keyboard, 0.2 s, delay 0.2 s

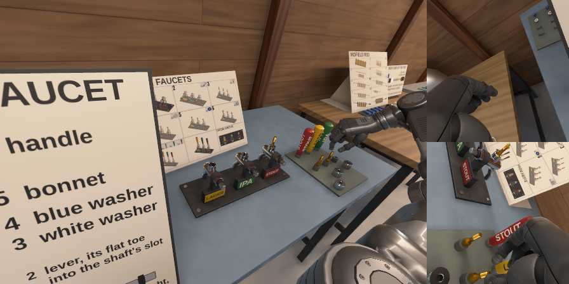R 470 342 520, -5 98 19, -98 -9 20, 6, tips 15 32 124, 16 62 126, 6 43 74, -10 40 66, -21 39 60. L -386 201 -82, 0 100 0, 70 0 -71, 96, tips 15 12 123, 21 -106 124, 4 -106 125, -13 -107 122, -28 -104 102. Base. Head -45 29. Camera 439, 6 57 82, 100 -10 0

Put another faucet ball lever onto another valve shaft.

R> d1 f9 w3
